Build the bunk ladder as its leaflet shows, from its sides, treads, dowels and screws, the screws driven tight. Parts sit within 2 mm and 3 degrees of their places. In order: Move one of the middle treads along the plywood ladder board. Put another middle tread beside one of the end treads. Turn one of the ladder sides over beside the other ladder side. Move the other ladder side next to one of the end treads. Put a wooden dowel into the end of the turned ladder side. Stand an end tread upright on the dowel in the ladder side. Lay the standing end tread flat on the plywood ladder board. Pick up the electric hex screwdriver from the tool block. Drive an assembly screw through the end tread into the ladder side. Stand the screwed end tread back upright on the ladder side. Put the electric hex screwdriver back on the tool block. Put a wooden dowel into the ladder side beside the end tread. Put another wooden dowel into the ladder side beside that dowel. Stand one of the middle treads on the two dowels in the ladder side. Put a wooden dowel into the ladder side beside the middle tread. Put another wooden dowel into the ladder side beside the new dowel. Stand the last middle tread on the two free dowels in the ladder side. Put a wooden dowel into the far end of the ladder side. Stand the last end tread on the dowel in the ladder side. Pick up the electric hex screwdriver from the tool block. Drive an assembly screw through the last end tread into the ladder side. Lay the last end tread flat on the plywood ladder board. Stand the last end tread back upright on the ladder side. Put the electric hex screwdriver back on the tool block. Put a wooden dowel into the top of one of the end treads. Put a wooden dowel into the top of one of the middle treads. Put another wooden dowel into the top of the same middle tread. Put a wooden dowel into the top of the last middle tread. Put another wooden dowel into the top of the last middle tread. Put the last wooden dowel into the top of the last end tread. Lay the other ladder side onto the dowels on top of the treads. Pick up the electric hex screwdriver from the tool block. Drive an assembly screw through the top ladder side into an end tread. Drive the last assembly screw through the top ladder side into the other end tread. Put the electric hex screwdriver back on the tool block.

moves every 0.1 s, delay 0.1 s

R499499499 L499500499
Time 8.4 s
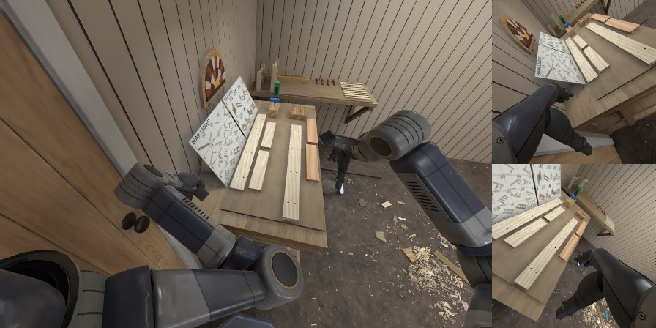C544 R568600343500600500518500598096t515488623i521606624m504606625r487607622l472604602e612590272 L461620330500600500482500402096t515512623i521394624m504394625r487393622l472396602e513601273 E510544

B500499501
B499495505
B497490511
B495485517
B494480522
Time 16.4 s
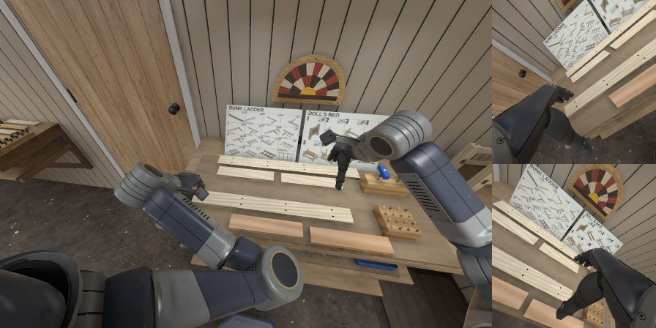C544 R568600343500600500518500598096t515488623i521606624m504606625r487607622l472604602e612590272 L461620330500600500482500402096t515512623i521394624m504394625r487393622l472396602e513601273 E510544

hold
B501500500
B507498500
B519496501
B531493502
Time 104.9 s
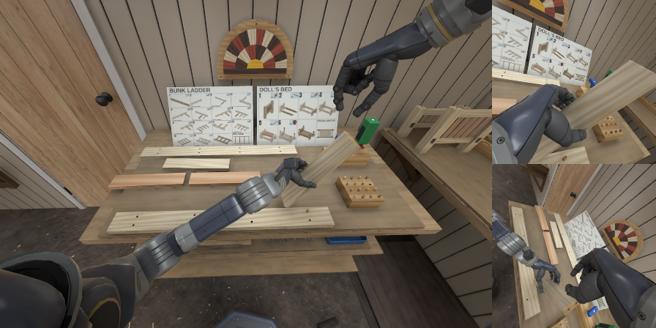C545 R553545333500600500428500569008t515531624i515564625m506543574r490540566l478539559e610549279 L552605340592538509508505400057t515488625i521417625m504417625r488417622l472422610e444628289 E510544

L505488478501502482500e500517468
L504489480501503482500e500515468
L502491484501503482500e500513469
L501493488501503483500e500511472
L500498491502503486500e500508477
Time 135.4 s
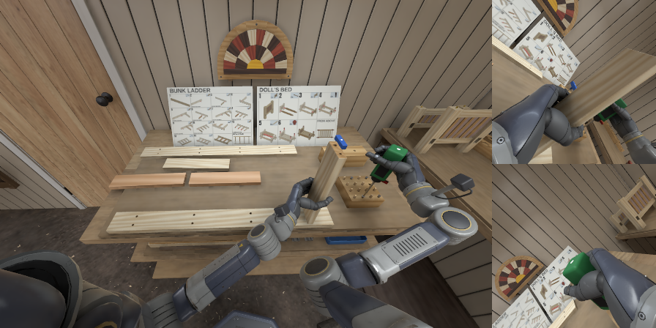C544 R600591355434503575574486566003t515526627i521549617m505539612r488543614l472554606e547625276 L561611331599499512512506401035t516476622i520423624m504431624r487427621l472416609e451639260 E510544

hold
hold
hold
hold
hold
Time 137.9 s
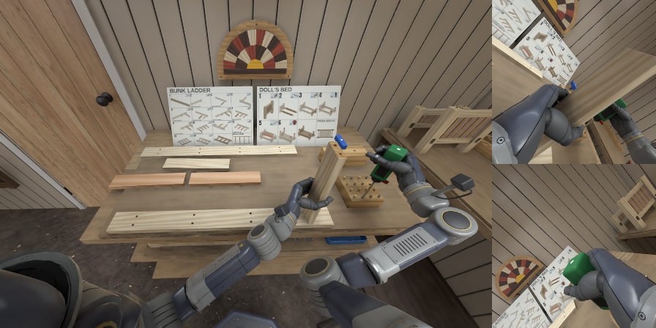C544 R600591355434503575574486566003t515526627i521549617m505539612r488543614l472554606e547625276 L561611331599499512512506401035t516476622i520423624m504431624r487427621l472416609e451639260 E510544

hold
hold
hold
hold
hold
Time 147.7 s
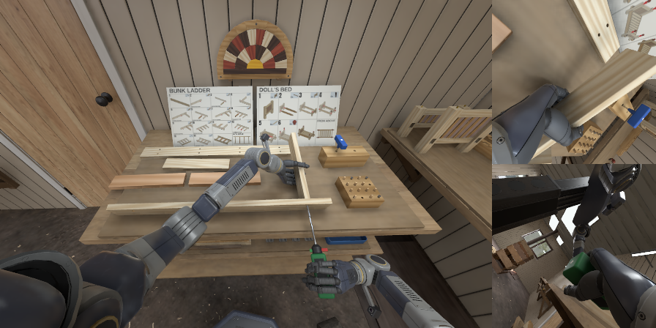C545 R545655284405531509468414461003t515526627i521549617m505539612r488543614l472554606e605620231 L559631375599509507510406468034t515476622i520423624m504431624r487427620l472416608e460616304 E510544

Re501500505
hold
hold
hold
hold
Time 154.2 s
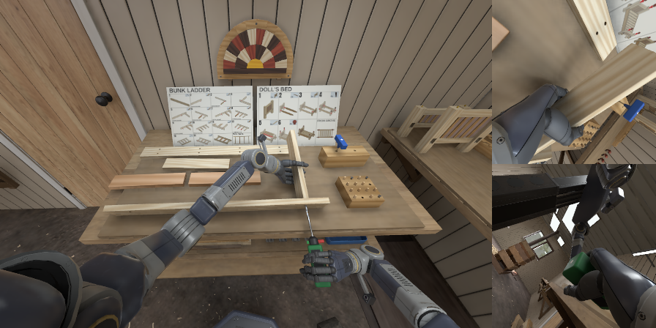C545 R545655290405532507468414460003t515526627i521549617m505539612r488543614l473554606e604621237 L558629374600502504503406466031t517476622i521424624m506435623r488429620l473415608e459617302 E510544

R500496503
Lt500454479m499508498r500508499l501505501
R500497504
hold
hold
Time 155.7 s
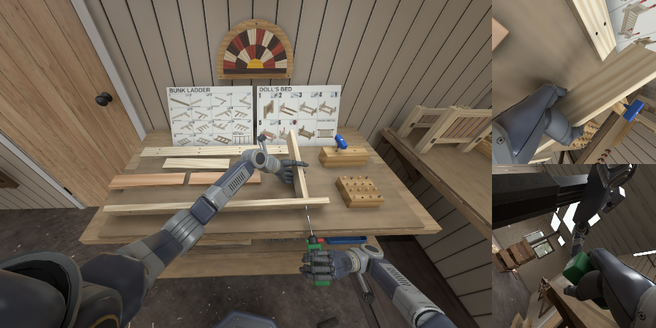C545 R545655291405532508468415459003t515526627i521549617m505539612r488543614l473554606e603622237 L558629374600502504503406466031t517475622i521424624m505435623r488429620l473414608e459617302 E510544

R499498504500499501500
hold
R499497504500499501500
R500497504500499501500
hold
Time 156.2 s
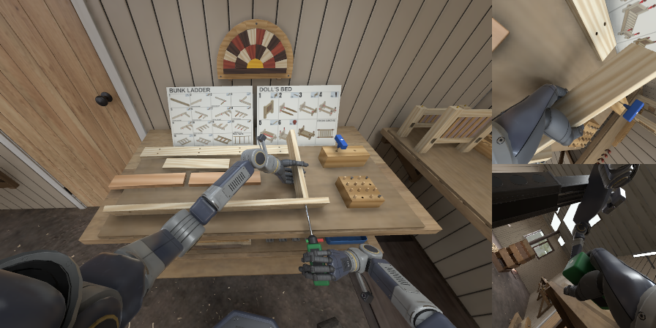C545 R545656291405531509468415458003t515526627i521549617m505539612r488543614l473554606e603622238 L558629374600502504503406466031t517475622i521424624m505435623r488429620l473414608e459617302 E510544

L501502492498500500500
hold
R499496504
hold
L501502491498500500500t505452475i499527493m500511496r500505500l499507501
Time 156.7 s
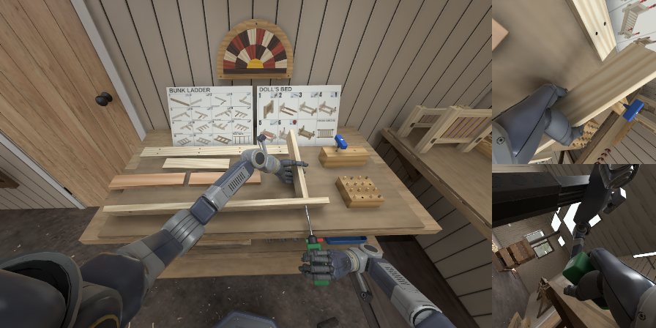C545 R545656291406532509468415458003t515526627i521549617m505539612r488543614l473554606e603622238 L558629374600501504503406466031t517475622i521425624m505435623r488429620l473414608e459617302 E510544

R500496504
hold
L502501492t503453476r500507499l499507501
hold
R499496503 L502500492498500500500
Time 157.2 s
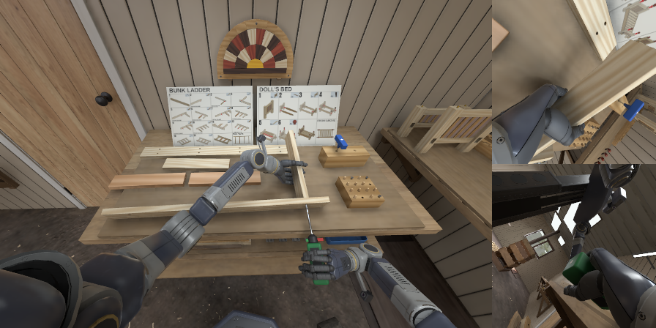C545 R545656292406532509468415458004t515526627i521549617m505539612r488543614l473554606e603622238 L558629374600501504502406466029t520474621i522425623m505436623r488428621l473416608e459618302 E510544

R499496503
hold
R499496503
R499495503m500498498
Rm500497496 Lt501454476m500509497r500507499l500507501
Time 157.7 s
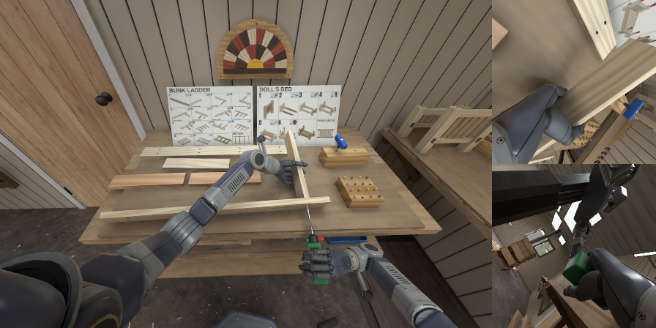C545 R545656292406533509466416458004t515524627i521548616m505538611r488542613l473552605e603621238 L558629374600500504501406466028t520474621i521425623m505436622r488429620l473416608e459618302 E510544

Rm500497495
Rm500497495
Rm500498497
Lt500454477
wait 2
R499496502500499503500 L502501493
R499496501500499502500 L502501494
R499495500500500502500
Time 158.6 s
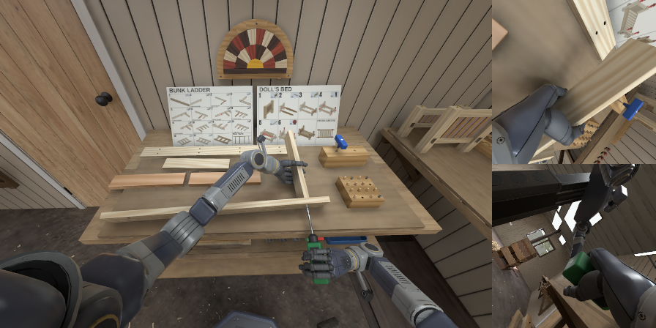C545 R545656292406533509466416458004t515524627i521548616m505537608r488542613l473552605e603621238 L558629374600500504501406466028t520474621i521425623m505436622r488429621l473416608e459618302 E510544

R499496500500500502500 L501500495
R499497499501500502500 L501500496t499454477r501508499
R499497499501501500500 L500500497
R500497500501502496500 L500500498
R501499500501504492500
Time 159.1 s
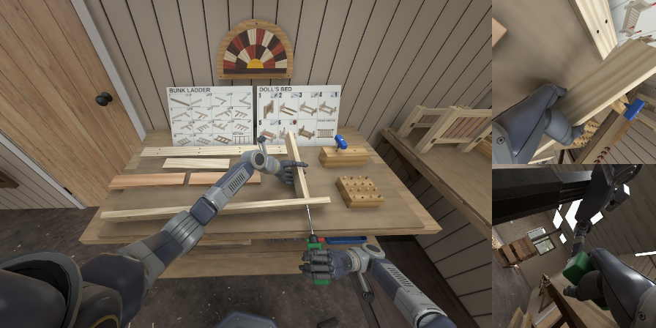C545 R545656292407536511463417458003t515524627i521548616m505537608r488542613l473552605e604621235 L558630374600500503501406467028t519474621i521426623m505436622r488429621l473416608e459618302 E510544

R501500501501505489500
R502501501501506487500
R502501501501507485500e510490484
R503501501501507484500
R503502502501508482500
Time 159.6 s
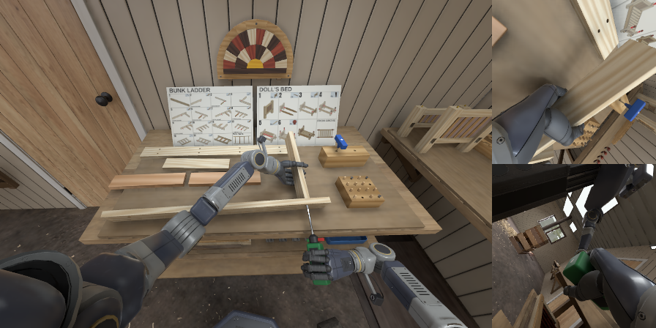C545 R546657292418554518444427461002t515526627i521549616m505538608r488542613l473553605e608617228 L558630374600500503501405468028t519474621i521426623m505436622r488429621l473416608e459618302 E510544

R504503503501509480500
R504504503500509479500e512484484 Lt499454477i500525495m500508498r500508498l501507501
R504503503500509479500e514482486 L499498499500500500500
R505502502500509479500 L498498499500500499500
R505500502500509480500 L498499498500500498500
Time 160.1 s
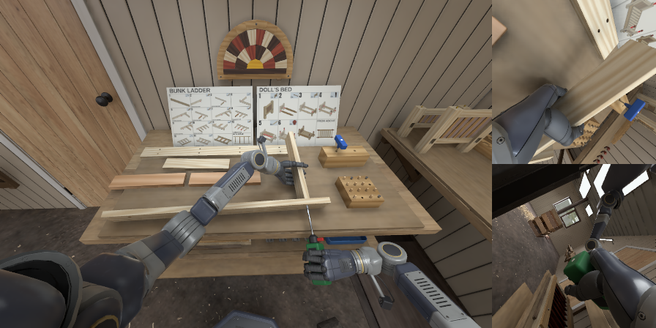C545 R548660294437573526423446466001t514527627i521549616m505537608r488542613l473553605e613611221 L558630374600499503500405467029t518474621i521425623m504436623r488430620l473416608e459618302 E510544

R504499501500509482500t499520496 L498498498500500498500
R504499501501509483500 L498499498500501498500
R504499501501508484500 L497499498500501497500
R504498501501508486500e510483498 L497499498500501497500
R503497501502508488500e509483500 L497499498500501497500
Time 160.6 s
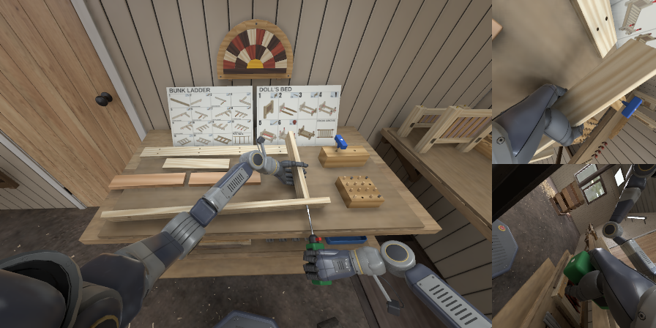C545 R552662294469590531406476476000t513527627i521548616m505537608r488542613l473553605e619602219 L558629374600495502495406467027t517474621i522426623m504438622r488430620l473416608e459619301 E510544

R502497501502507490500 L497499498500501497500m500505498l501507501
R501496501502505496500 L498499497500501497500
L498499498500500497500m500503500
L498500498500500498500
hold
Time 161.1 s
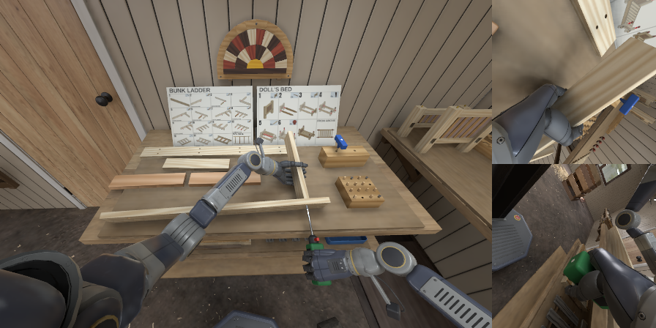C545 R553662294484593533403490480000t513528626i522548616m505537608r488543614l473554605e622597221 L558629374600490500491406467025t517474621i522428623m504440622r488432620l473416608e459619300 E510544

hold
hold
R501497502502505497500
R503497502502506493500
R503497502502507491500
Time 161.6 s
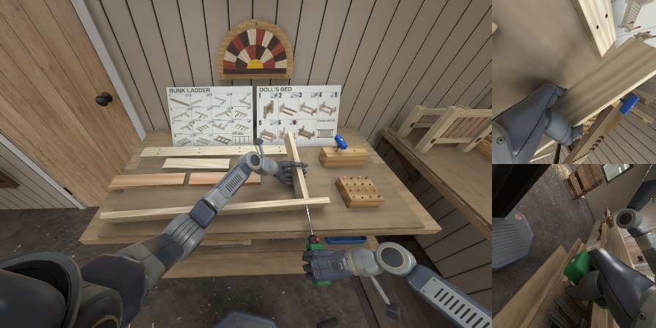C545 R554662294491594533402497482000t513528626i522548616m505537608r488543614l473554605e623595222 L558629374600490500491406467025t517474621i522428623m504440623r488432620l473416608e459619300 E510544

R504497501502508489500
R504496501502508488500
R504496502502508489500e506486512
R504496502502508488500
R504497502502509487500
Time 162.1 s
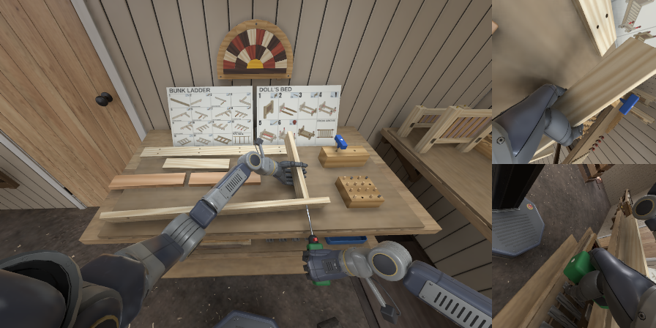C544 R556662294511594534402515488000t513528626i522549616m505537608r488543614l473554605e626588229 L558629374600490500491406468025t517474621i522428623m504440623r488432620l473417608e459619301 E510544

R504497502502508488500
R504496502502508489500
hold
hold
hold
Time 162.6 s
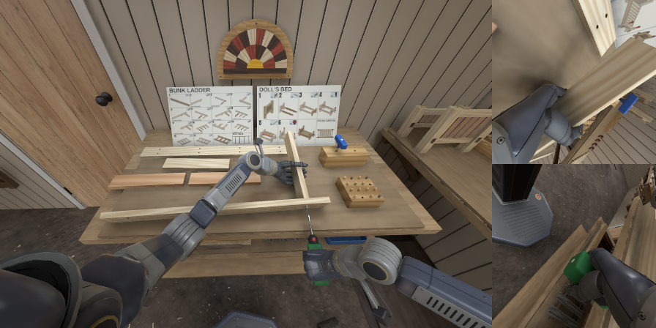C545 R558662294524591533404528493000t513528626i522549616m505537608r488543614l473554605e626588233 L558629374599489500490406467026t516474621i522428623m504440623r488432620l473417608e459619300 E510544

R503496502503505495500
R504496502503507491500
R504496502503508489500
R504495502503508487500
R504495502503508488500
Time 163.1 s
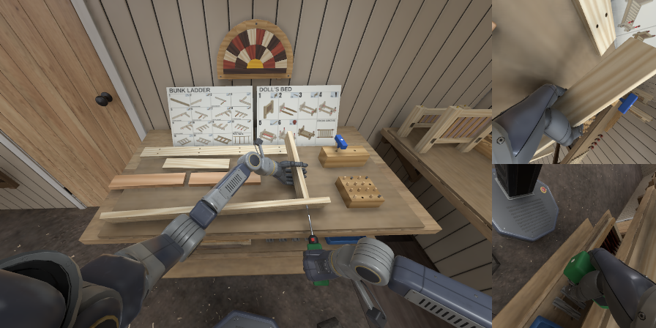C545 R559661294540586532410543497000t513528626i522549616m505537608r488543614l473554605e625590239 L558629374599488500489406468026t517474621i522428623m504440623r488432620l473417608e459619300 E510544

R503495502503507491500
R502496502503506495500
hold
L498500497501500501500
hold
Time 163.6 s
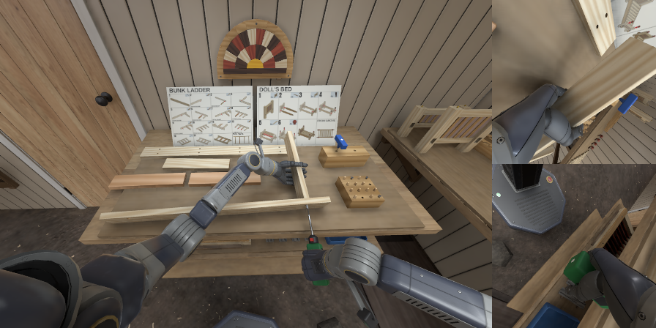C545 R560661293548582530414550500000t513528626i522549616m505537608r488543614l473554605e623592243 L558628374599488500489406467026t517474621i522428623m504440623r488432620l473417608e459619300 E510544

R501496502503504499500
R502496502503505496500 L497501498500500500500
R503495502503506492500 Lt502454477i498522495m501503498r500504499l500506501
R503495502503507489500 L497500498501501499500
R503495502503508488500 L497500498501501498500
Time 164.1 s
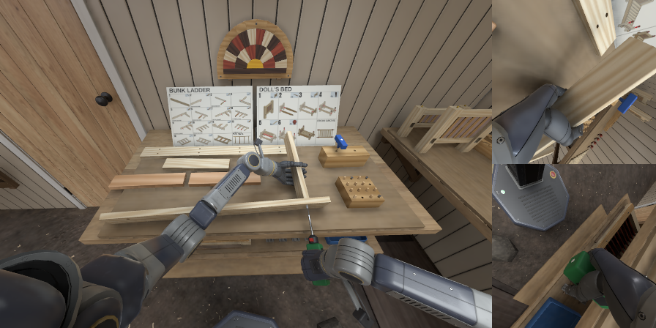C545 R562660293558576529420560503000t513528626i522549616m505537608r488543614l473554605e621594249 L558628374599487499487406467025t517474621i521428623m505440622r488432620l473417608e459620300 E510544

R503494502503508488500 L498500497501501498500m500501500
R503494502503508487500 L498500497501501498500
R503495502503508488500
R503496501503507491500 L498501497500500499500
R503496502503505495500
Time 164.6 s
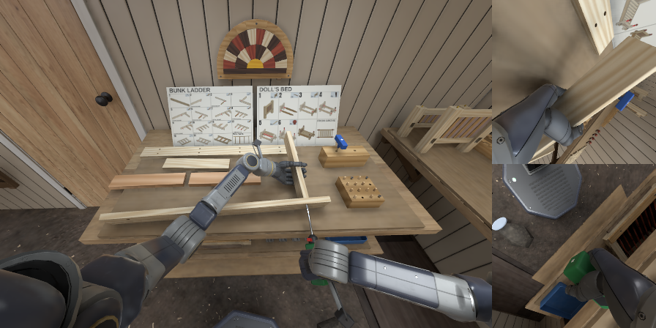C545 R563658293574562525434575508000t513528626i522549616m505537608r488543614l473554605e615598260 L557628374598483499483407467025t517474621i520428623m505440622r488432620l472417608e459620299 E510544

hold
R501497502
R501497502503504500500
hold
R501497502503503501500
R500498502503502505500
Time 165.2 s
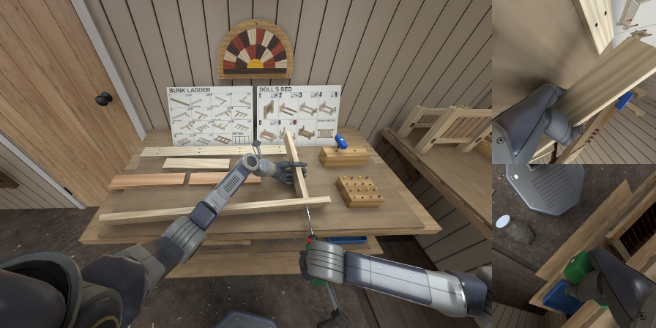C545 R563658293575561525435576509000t513528626i522549616m505537608r488543614l473554605e615598261 L557628374598482499483407467025t517474621i520428623m505440622r488432620l472417608e459620299 E510544

R500498503503500510500 L498500497501501500500
R500499503502498514500
R499500502502497516500
R498499502502497517500 L499500496500500499500
R498499502502497517500
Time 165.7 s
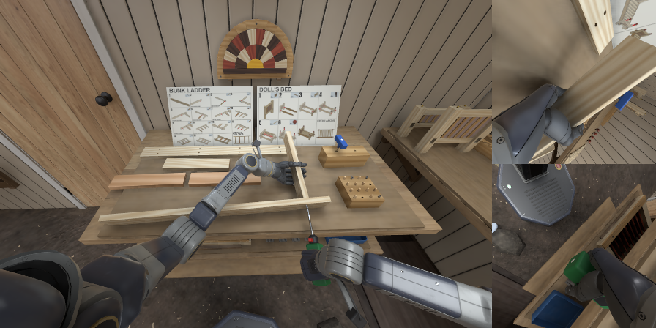C545 R562660293557577529420559502000t513528626i522548616m505537608r488543614l473554605e622594249 L557628373598481498482407467025t517474621i520428623m505440622r488432620l472417608e459621299 E510544

R498499502502497518500 L498500497501501499500
R497498502502497518500
R497498502502497518500
R497498502502496518500
R497498502502496519500
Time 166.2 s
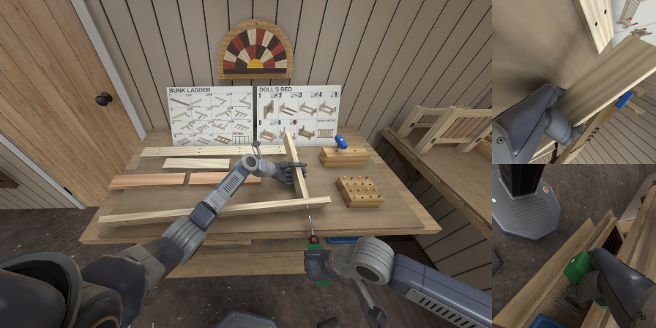C545 R559661294531589532407535493000t513528626i522548616m505537608r488543614l473554605e626588235 L557628373598481497481408467025t517474621i520428622m505440622r488432619l472417608e459621299 E510544

R497497502502496519500 L498499497500500499500i500521496l502505501
R497497502502497518500
R497497502501497518500
R496497502501496519500
R496496502502496519500
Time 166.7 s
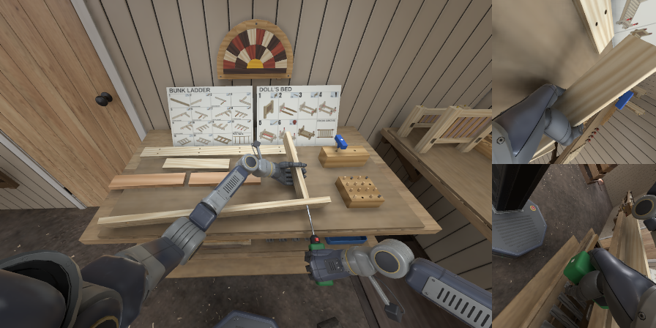C545 R557662294500595532402506482000t513528626i522548616m505537608r488543613l473554605e626588227 L557628373598481498482408467025t517473621i520428623m505440622r488432619l473416608e459621299 E510544

R496495501501497519500
R496495501501497519500
R496495501501496519500
R496495501501496519500e488522493 Lt503454477l501505501
R497495501501497517500e489519496
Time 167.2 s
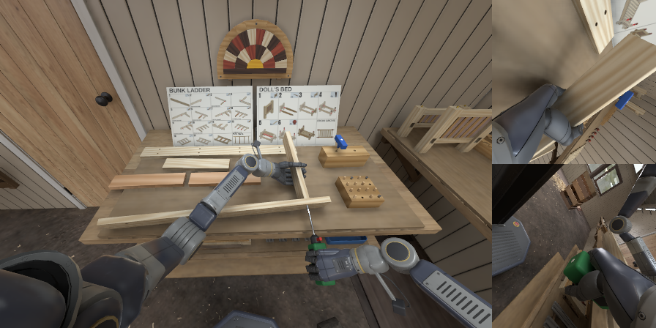C545 R554661293469591529406477473000t513528626i521548616m505537608r488542613l473554605e621598221 L557628373598481498482407467024t517473621i520429623m505440622r488433619l473416608e459621299 E510544

R497495501501498515500e491516498
hold
R499496501502501505500
hold
hold
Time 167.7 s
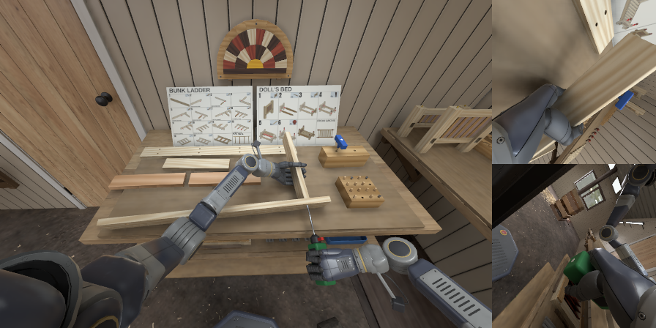C545 R552660293458586528411467469000t514528626i521548616m505537608r488542613l473554605e619602221 L557628373598481498482407467024t517473621i520428623m505440622r488433619l473415608e459621299 E510544

hold
hold
hold
L498499497501501497500
R500497501501502502500
L498499497501501497500
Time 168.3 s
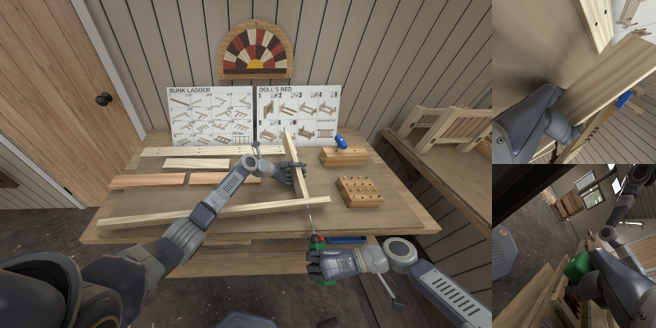C545 R552660293458587528411467470000t514528626i521548616m505537608r488542613l473554605e619602222 L557628373598480497480408467024t517473621i520429623m505440622r488433619l473415608e459621299 E510544

L498499497501501496500t502455477i501520497m500501501l500505501
L498499497500501496500
L498498497500501496500
L498498498501501496500
hold
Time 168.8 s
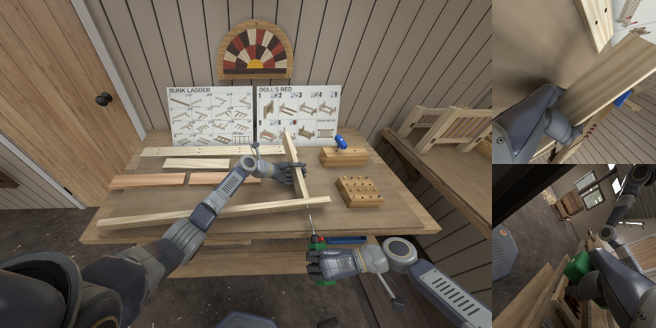C545 R552660293458586528411467469000t514528626i521548616m505537608r488542613l473554605e619602222 L557628373597477496477409467025t517473621i521428623m505439623r488433619l473415608e460621298 E510544

Li499521496m500502499
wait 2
R501497502 L498498496
R501497503501501502500
R501497504501500502500 L499499495
R501497505500500502500 L499499494
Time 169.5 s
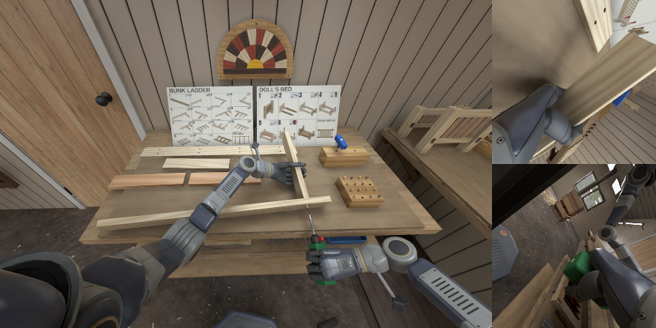C545 R553661293458586527411466468000t514528626i522548616m505537608r488542613l473553605e619602223 L557628373597476496476409466024t517473621i520428623m505440623r488433619l473415608e460621298 E510544

R501497506 L500499493
R502496506500500502500 L500500492
R502496507 L501500490
R501496507499500501500
R501496507 Lt504454476i499523494m500506496r500502501l499507501
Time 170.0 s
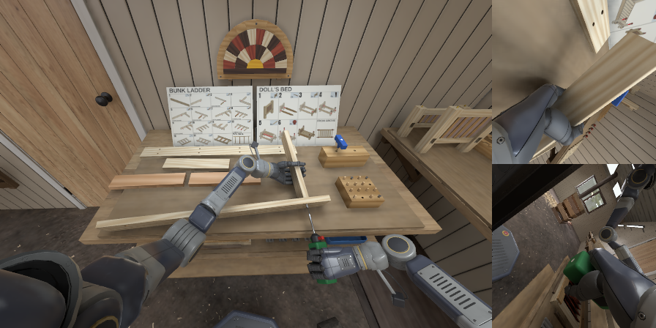C545 R553661294457586527412467466000t514528626i522548616m505537608r488542613l473553605e619602224 L556627373597476497476409465024t518473621i521428623m505440623r488433619l474415608e459622298 E510544

R500496507498500502500 L502502489
hold
R500496506498501502500 Lm500503499r500498501l499507501
L503501489498501498500t502455476i500520496r500497501
hold
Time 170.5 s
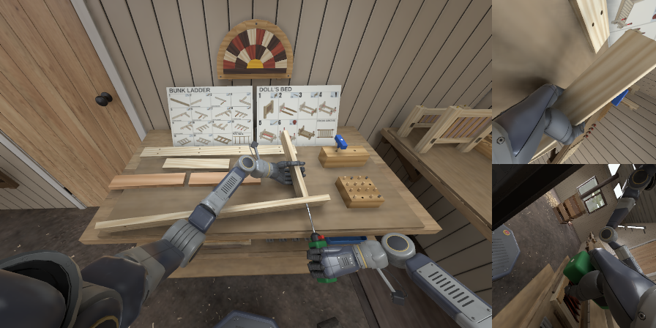C545 R554661295457586527412467465000t514528627i522548616m505537608r488542613l473553605e619602224 L556627373597476496476410465021t521472621i520430622m505443620r488431621l473416608e459622298 E510544

Lr500501500
L502501490498501497500r500503499
R499496506
hold
hold
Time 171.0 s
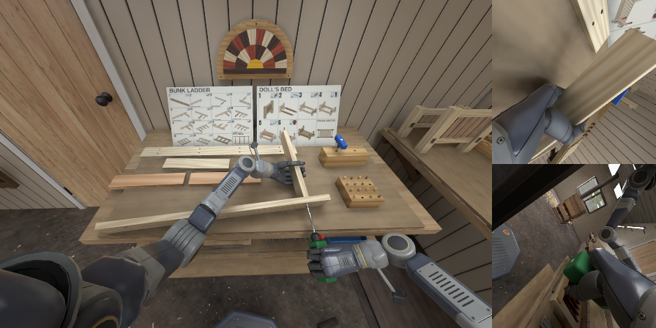C545 R554661295457586527412467465000t514528627i522548616m505537608r488542613l473553605e619602224 L556627373597475496475410465021t522472621i521430622m505443620r488431621l474417608e459622297 E510544

R500496506
hold
hold
hold
R499496506
